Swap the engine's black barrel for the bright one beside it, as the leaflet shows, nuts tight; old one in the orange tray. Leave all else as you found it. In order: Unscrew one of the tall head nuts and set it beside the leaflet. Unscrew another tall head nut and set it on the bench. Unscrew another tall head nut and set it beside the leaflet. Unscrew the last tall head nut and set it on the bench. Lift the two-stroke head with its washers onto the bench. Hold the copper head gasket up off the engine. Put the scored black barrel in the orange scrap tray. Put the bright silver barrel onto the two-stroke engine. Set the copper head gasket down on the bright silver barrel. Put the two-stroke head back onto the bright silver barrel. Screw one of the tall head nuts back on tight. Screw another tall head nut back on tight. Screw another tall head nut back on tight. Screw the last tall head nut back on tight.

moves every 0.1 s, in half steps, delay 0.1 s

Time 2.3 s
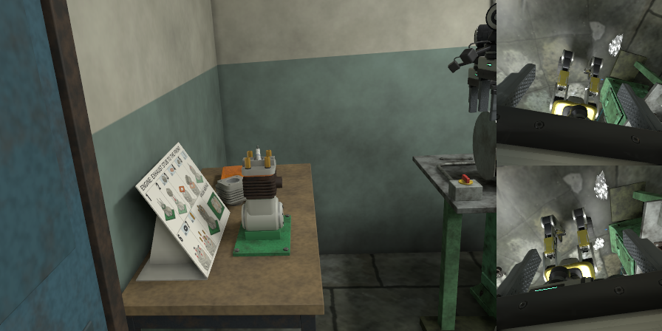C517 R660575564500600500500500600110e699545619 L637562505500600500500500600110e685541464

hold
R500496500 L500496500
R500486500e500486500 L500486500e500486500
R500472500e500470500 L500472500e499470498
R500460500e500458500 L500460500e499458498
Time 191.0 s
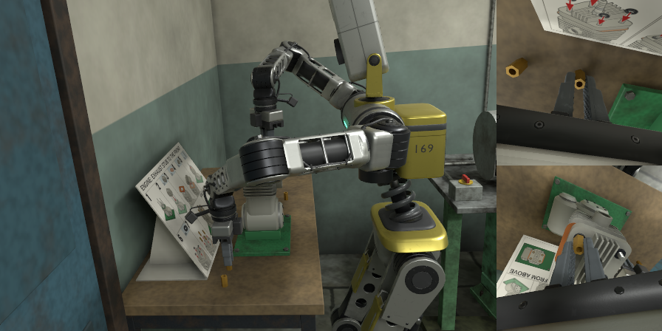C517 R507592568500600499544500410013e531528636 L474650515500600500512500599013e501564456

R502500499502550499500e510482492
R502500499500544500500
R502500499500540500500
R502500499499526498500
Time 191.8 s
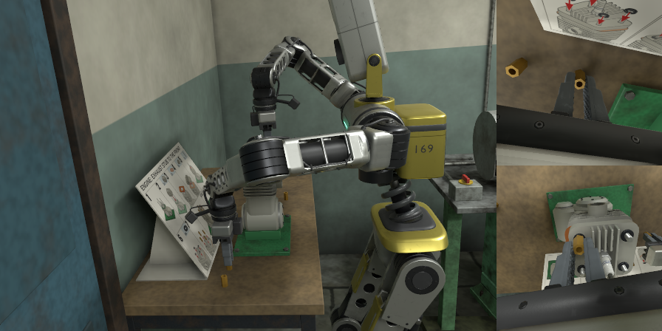C517 R507592568500600500504500400014e533524634 L474650515500600500512500599013e501564456

R500500500
hold
R498496501500498500500
R500474500500492500500
R501450502500482500500
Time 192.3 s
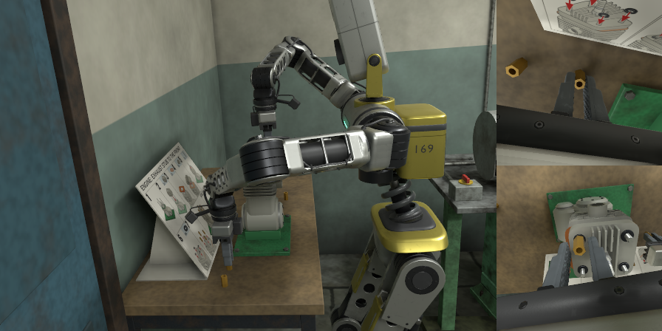C517 R507591568500600500503500400024e533524634 L474650515500600500512500599013e502564456

R503436514500460500500
R506442530500440500500
R512486555500432500500e524526551
R517536576500432500500e528546571
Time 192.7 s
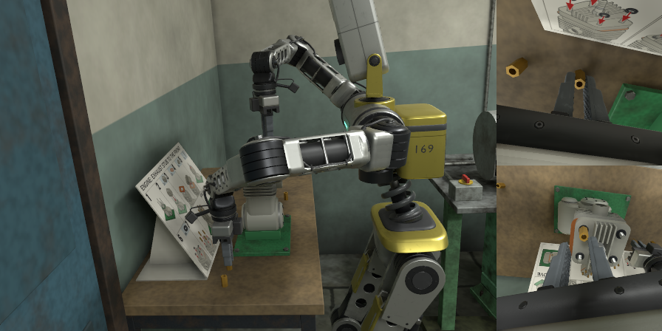C517 R508580571500600500530500405024e536524638 L474650515500600500512500599013e502564456

R519564582500428500500e527564575
R517572576500422500500e529568568
R518578572500418500500e534570562
R518582572500416500500e541570558
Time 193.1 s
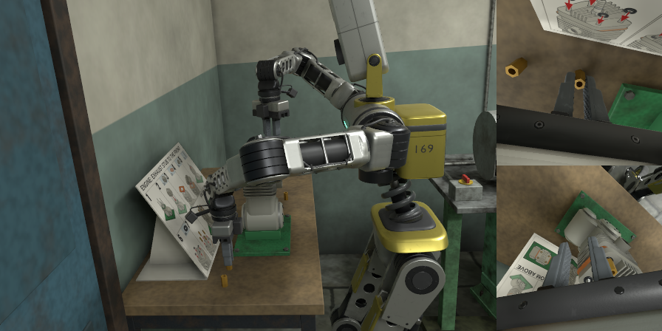C517 R511591587500600499574500433024e542536653 L474650515500600500512500599013e502564456

R518584572500416500500
R516584573500418500500
R516584573501420502500
R517584575501420502500
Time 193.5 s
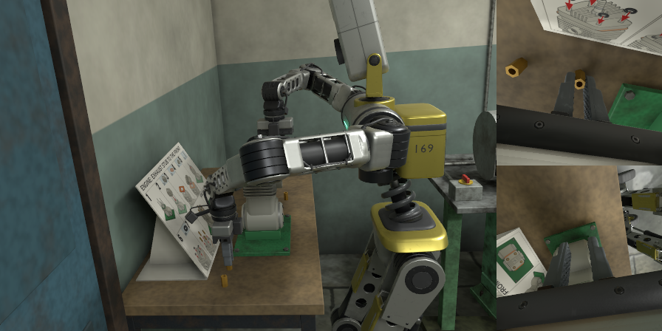C517 R515608603500600499599500488024e553552665 L474650515500600500512500599013e501564456

R519584574502420499500
R518584572502420499500
R515582571500420500500
R515578569501424502500
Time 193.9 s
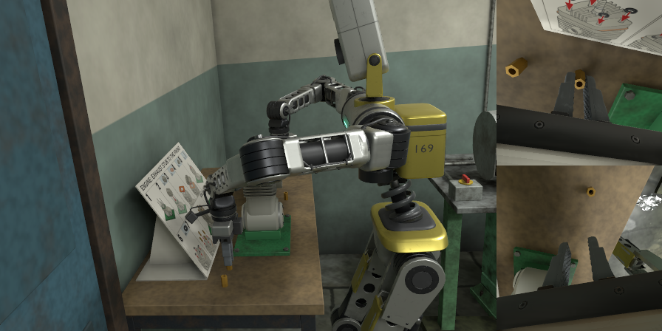C517 R519626618500600499590500544024e567564671 L474650515500600500512500599013e501564456

R513562557501440502500
R509544539500456500500
R505522520502476499500
R502508506
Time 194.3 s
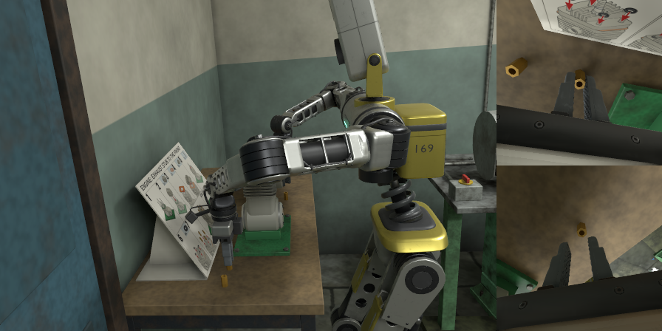C517 R521640630500600499561500579024e578569672 L474650515500600500512500599013e501564456

hold
hold
L500476500500496500500
L501450504500492500500
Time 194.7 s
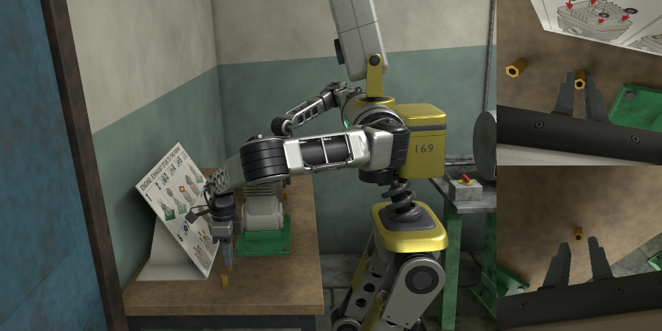C517 R522641631500600500559500581024e578569672 L474650515500600500512500599013e501564456

R500498500 L504424511500480500500e506456500
L509410520498466501500
L514402529498458501500
L516402535500458500500
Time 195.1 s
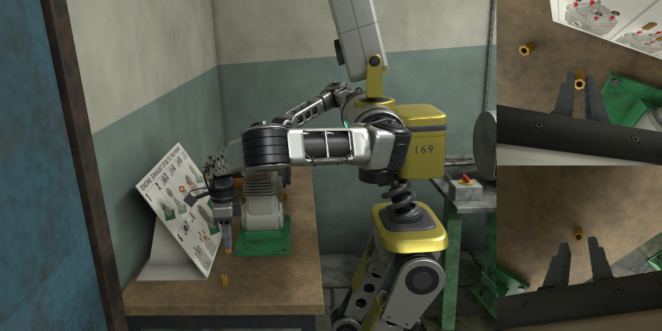C517 R522641631500600500559500581024e578570672 L475635517500600500498500600013e503556455

L517402539500458500500
L518402540500458500500e506446525
L519402542500458500500e508444529
L519404542501458497500e510446530
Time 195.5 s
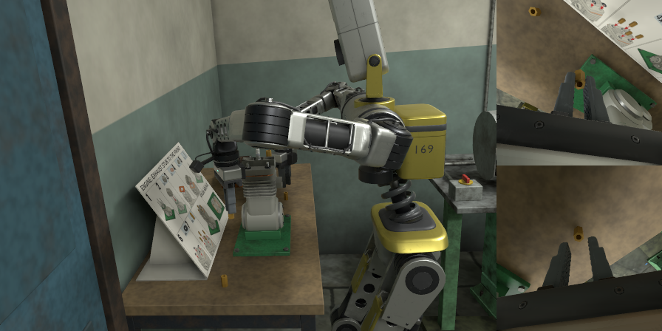C517 R522641631500600500559500581024e578569672 L479614525499600499467500594013e504545459

L519406542499458498500
L520406546500456500500
L522408552500456500500
L526412557500456500500
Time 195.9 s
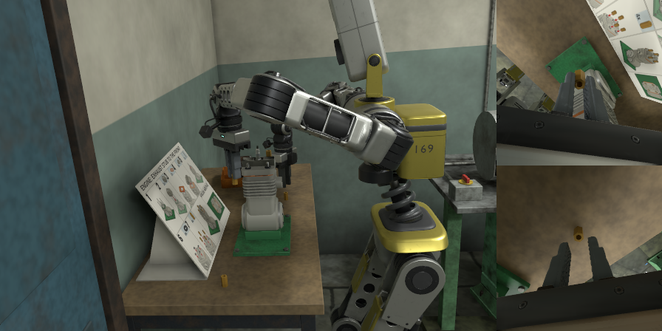C517 R522641631500600500559500581024e578569672 L483594534500600499439501579013e507534467

L528422564500456500500e520450561
L529438568500458500500e522454564
L526488557500456500500
L517538539500454500500
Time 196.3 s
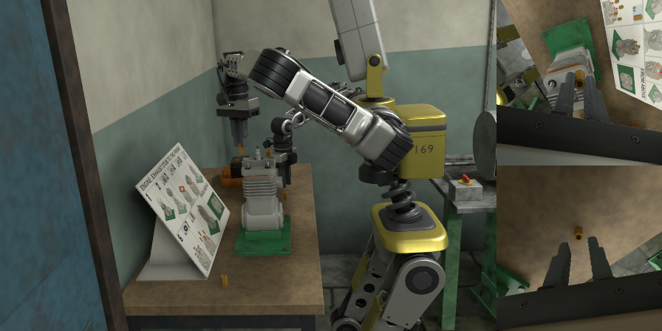C517 R522641631500600500559500581024e578569672 L490576549500600499415500553013e511523482

L508556518500466500500
L502544506501484502500
L500524500
L500508500502498499500
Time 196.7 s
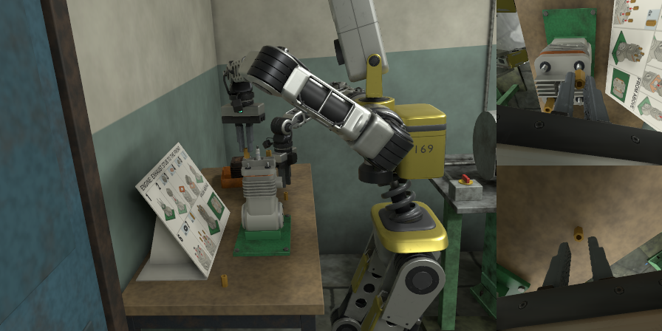C517 R522641631500600500559500581024e578569672 L491585553500600499406500535013e510524484

hold
hold
L500502500
L500506500
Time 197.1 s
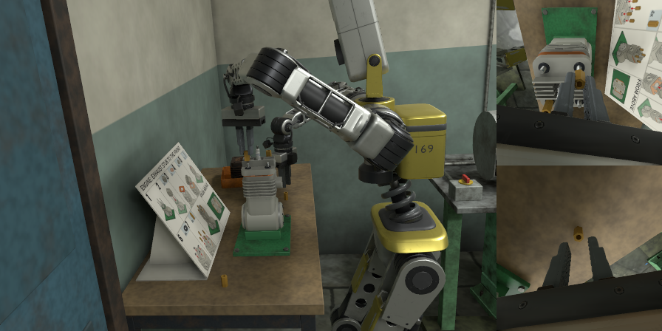C517 R522641631500600500559500581024e578569672 L491586553500600500406500534013e509524483

L500508500
L500510500
L500510500
L500510500
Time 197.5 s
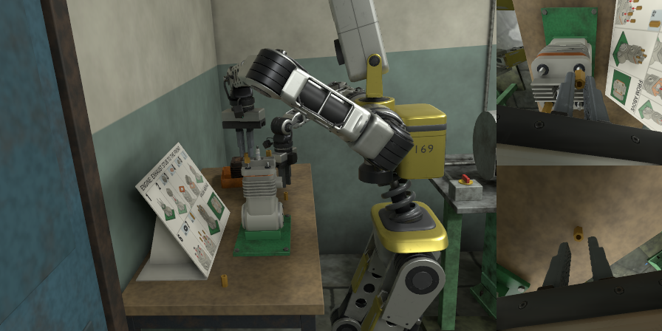C517 R522641631500600500559500581024e578569672 L491588553500600500406500534013e509525483

L500508500
L500510500
L500508500
hold
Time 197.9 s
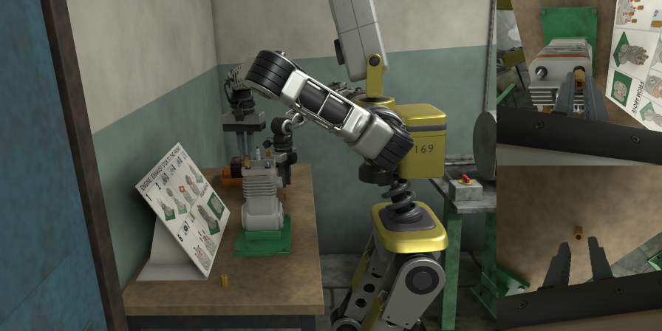C517 R522641631500600500559500581024e578569672 L491590553500600500406500534013e508526484

hold
hold
L500498500500542500500
L500500500500582500500e488516496
L500500500500604500500
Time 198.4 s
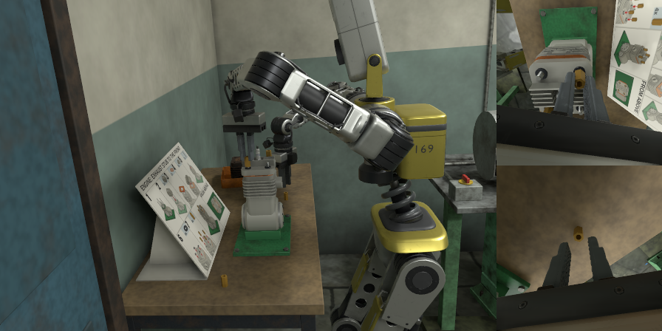C517 R522641631500600500559500581024e578569672 L491591553500600500410500544013e508527483

L500500500500610500500
L500500500500614500500e485528494
L498500501500614500500
L498500501500614500500
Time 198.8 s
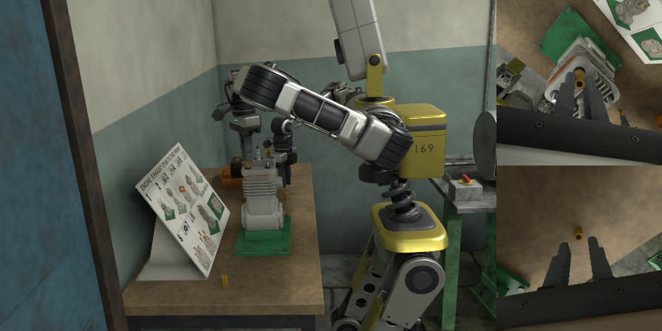C517 R522641631500600500559500581024e578569672 L491591553500600500468500595013e504532482

L498500501502614499500e489522498
L498500501499614498500
L498500501500614500500
L498500501500616500500
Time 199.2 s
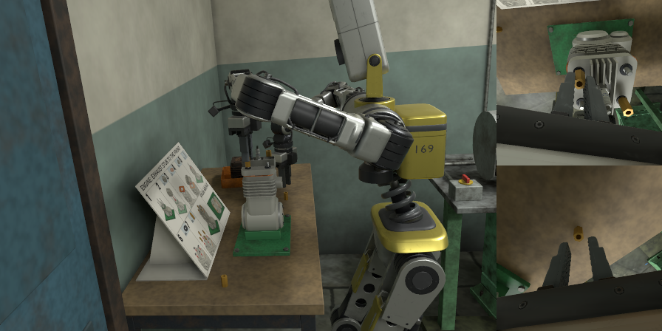C517 R522641631500600500559500581024e578569672 L491591553500600499549501587013e502538482

L499500503502616499500e492520501
L499500503502614499500
L499500503500614500500
L499500503500614500500
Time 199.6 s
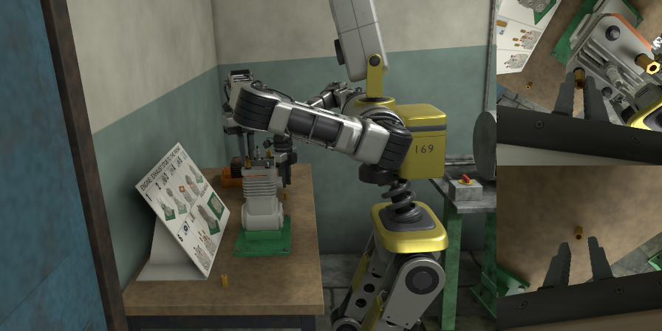C517 R522641631500600500559500581024e578569672 L491591553500600500598500522013e500543482

L501500502502614499500e494516502
L501500502502614499500
L501500502500614500500
L501500502500616500500e495516504
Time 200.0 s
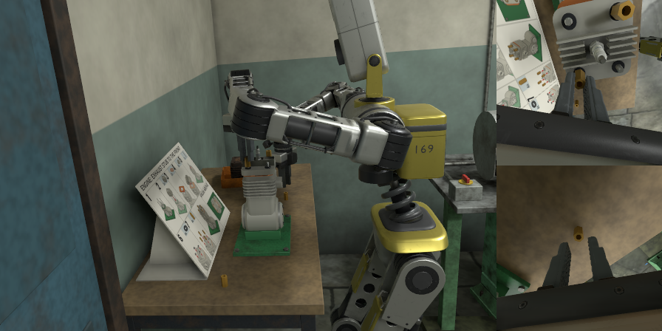C517 R522641631500600500559500581024e578569672 L491591553500600500582500442013e498547482

L501500502499616498500
L501500502499614498500
L501500502501614497500e496514501
L501500502502614499500e502492499
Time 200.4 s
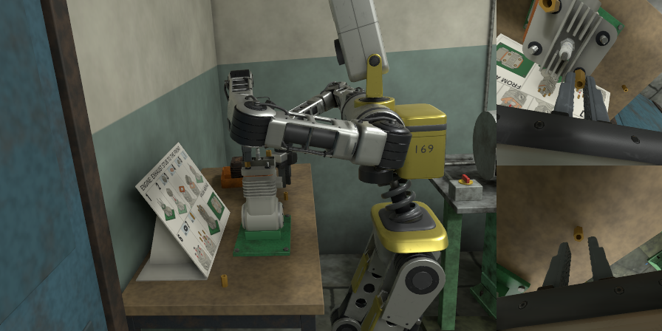C517 R522641631500600500559500581024e578569672 L491591553500600499512499401013e497551483

L500500500500612500500
L500500500500598500500e500502500
L500500500500576500510
L500500500500544500500
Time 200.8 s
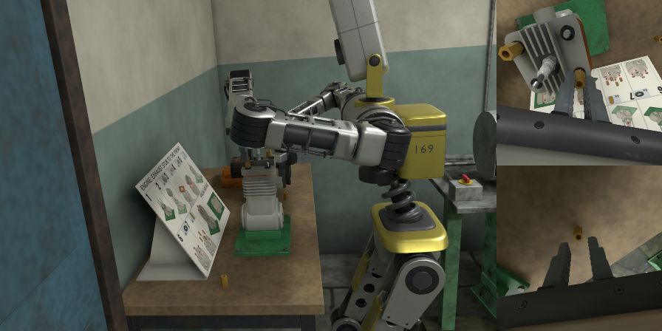C517 R522641631500600500559500581024e578569672 L491591553500600499438500422013e497551483

hold
L500500500
L500500500500494500500
L500500500500460500500
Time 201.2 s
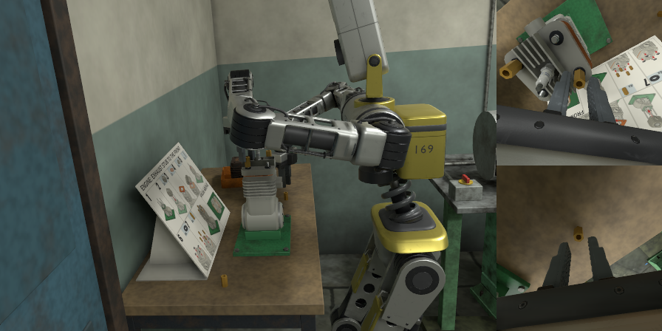C517 R522641631500600500559500581024e578570672 L491591553500600500424500436023e497552483

L500500500500420500500e503486497
L500500500500396500500
L500500500500390500500
L500500500500386500500e506480498
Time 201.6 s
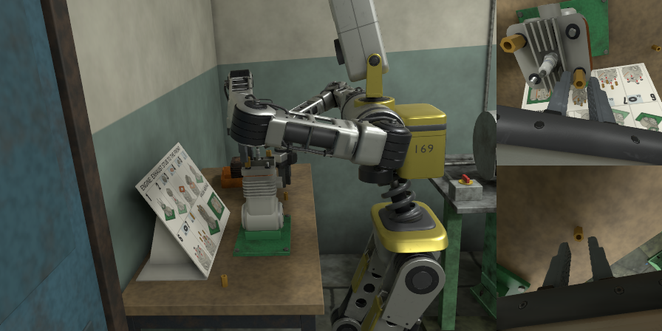C517 R522641631500600500559500581024e578569672 L491591553500600500463500407023e497550482

L500500500500386500500
L500498500500386500500
L500500500500386500500e508480497
L500500500500386500500
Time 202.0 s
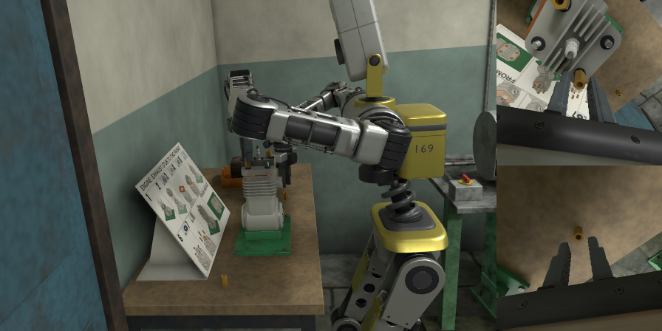C517 R522641631500600500559500581024e578569672 L491591553500600500543500410023e498546482

L500500500498386501500
L500500500498384501500e509476501
L500500500500384500500
L500500500500386500500e510474499
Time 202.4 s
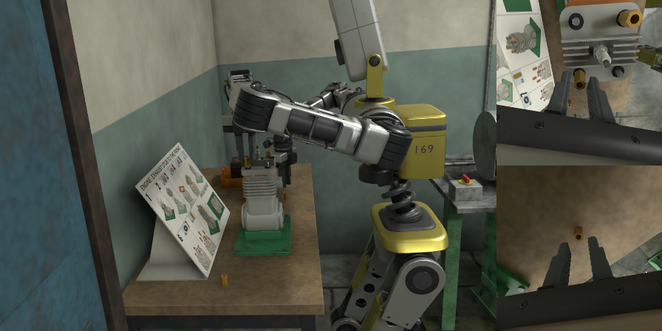C517 R522641631500600500559500581024e578569672 L491591553500600499596500472023e500542482

L500500500500386500500
L500500500500386500500
L500500500500386500500e513474502
L502500499500386500500
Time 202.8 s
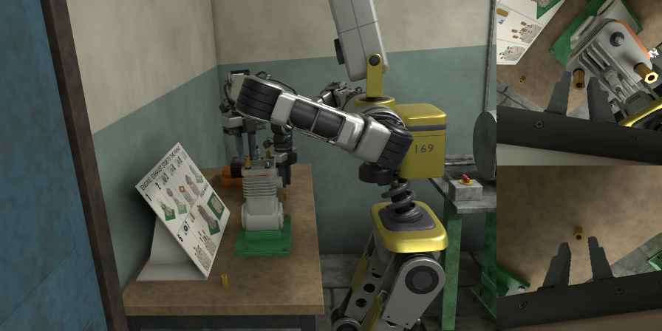C517 R522641631500600500559500581024e578569672 L491591553500600500585500553023e502537482

L500498500500386500500
L500500500500386500500e516472505
L500500500498386501500
L501500502498386501500
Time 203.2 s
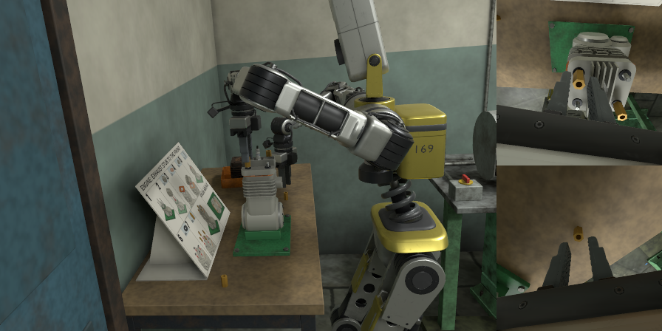C517 R522641631500600500559500581024e578569672 L491591553500600500518500598023e505531482

L500500500500386500500e520470508
L500500500501386502500
L500498500501388502500
L500498500500402500500e520474510
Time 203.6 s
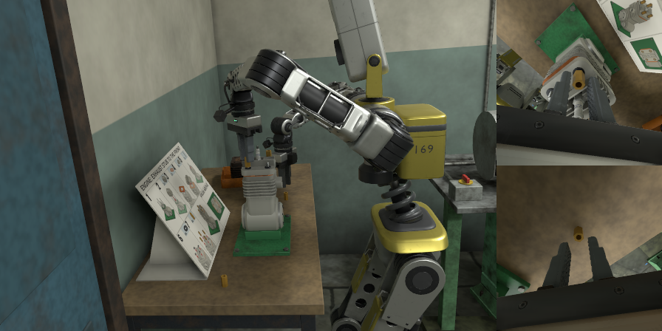C517 R522641631500600500559500581024e578570672 L491591553500600499439501579023e509525484

L500500500500424500500
L500500500500458500500
L500500500500484500500
hold
